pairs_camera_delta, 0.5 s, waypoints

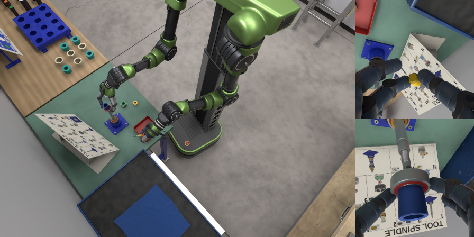R -404 -60 1282, -19 83 52, 88 38 -28, 47, tips 0 -32 147, 12 24 146, -12 40 147. L -185 92 1184, -60 34 73, -32 72 -61, 12, tips 0 12 146, 12 -24 147, -12 -11 147. Base. Camera 2257, 3 -40 -92

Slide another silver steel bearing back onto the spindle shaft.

R: position x=-1 y=+30 z=+68 grip=-16 thumb thumb_x=+0 thumb_y=+11 thumb_z=-2 index index_x=+0 index_y=-20 index_z=-7 middle middle_x=+0 middle_y=+0 middle_z=+0 | L: position x=+0 y=+0 z=+0 grip=-12 thumb thumb_x=+0 thumb_y=-8 thumb_z=-3 index index_x=+0 index_y=-1 index_z=+0 middle middle_x=+0 middle_y=+12 middle_z=-4
